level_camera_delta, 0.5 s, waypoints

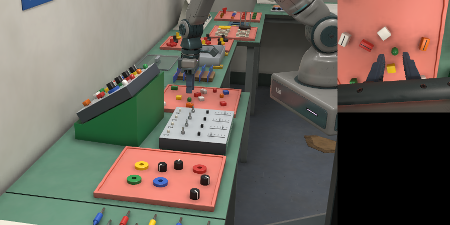R 80 578 1689, 0 100 0, -23 0 -97, 32. Base. Camera 1420, 0 37 93, 100 0 0

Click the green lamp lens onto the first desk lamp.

R498535499500499500500 B500500500
